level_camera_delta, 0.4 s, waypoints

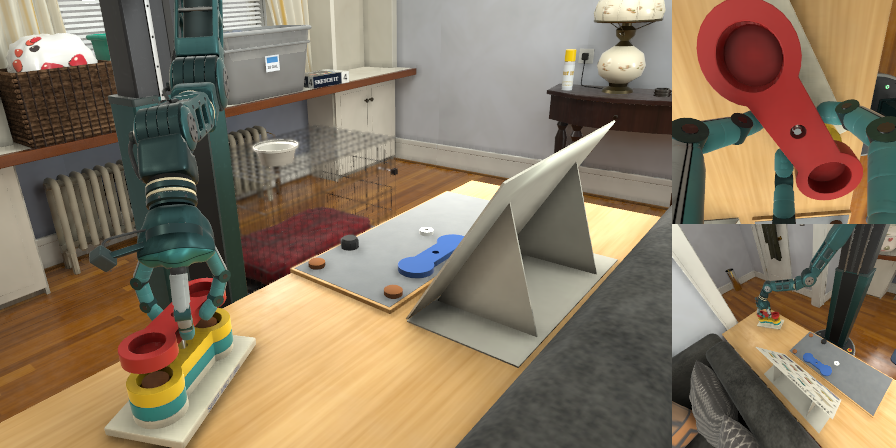R -214 378 613, -4 100 1, -24 -2 97, 47, tips 0 -28 150, 36 21 153, -23 13 150. Base. Camera 490, -2 38 92, 100 5 0

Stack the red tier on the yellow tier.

R500507500500500500485t500510496i475486491m514492493 B500500500
